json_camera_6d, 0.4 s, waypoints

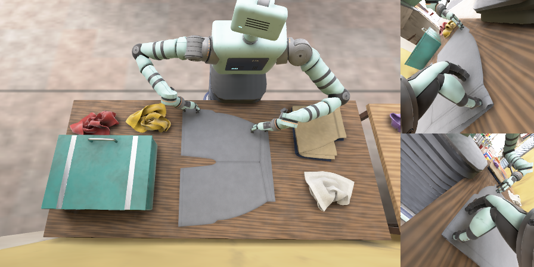R -55 -132 1235, 1 33 94, 100 0 -1, 56, tips 12 5 105, 18 74 105, 3 74 105. L 325 -17 1187, 1 33 94, 100 1 -1, 56, tips 12 -5 105, 18 -74 105, 4 -74 105. Base. Camera 1135, -1 -33 -94
{"right": {"position": [-0.055, -0.132, 1.235], "rotation": [0.006, -0.945, 0.327, 1.000, 0.002, -0.013], "gripper": 0.056, "thumb": [0.012, 0.005, 0.105], "index": [0.018, 0.074, 0.105], "middle": [0.003, 0.074, 0.105]}, "left": {"position": [0.325, -0.017, 1.187], "rotation": [0.011, -0.945, 0.328, 1.000, 0.009, -0.009], "gripper": 0.056, "thumb": [0.012, -0.005, 0.105], "index": [0.018, -0.074, 0.105], "middle": [0.004, -0.074, 0.105]}, "base": [0.000, 0.000, 0.000]}

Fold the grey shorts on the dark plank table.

{"right": {"position": [-0.054, -0.131, 1.239], "rotation": [0.006, -0.945, 0.327, 1.000, 0.002, -0.012], "gripper": 0.055, "thumb": [0.014, 0.006, 0.104], "index": [0.018, 0.074, 0.105], "middle": [0.003, 0.074, 0.105]}, "left": {"position": [0.326, -0.016, 1.191], "rotation": [0.011, -0.945, 0.328, 1.000, 0.009, -0.009], "gripper": 0.057, "thumb": [0.013, -0.005, 0.104], "index": [0.018, -0.074, 0.105], "middle": [0.004, -0.074, 0.105]}, "base": [0.000, 0.000, 0.000]}
